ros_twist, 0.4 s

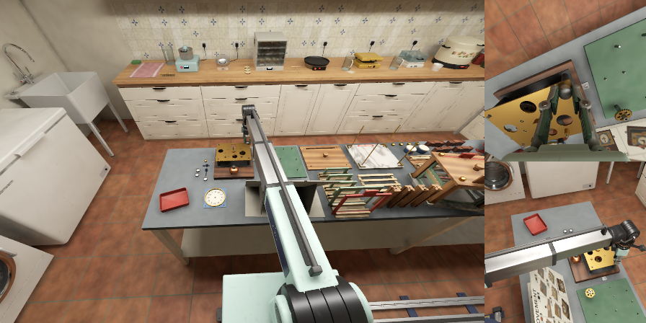R 930 93 111, 0 0 -100, -35 -94 0, 24. Base. Head -2 48. Camera 34 167 900, 67 -3 -74, -4 -100 0

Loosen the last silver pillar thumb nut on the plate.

twist: {linear: {x: 0.000, y: 0.000, z: 0.000}, angular: {x: 0.00, y: 0.00, z: 0.33}}
gripper: {position: 0.039}
cmd_vel: {linear: {x: 0.000, y: 0.000}, angular: {z: 0.000}}
head: {pan: 0.00, tilt: 0.00}
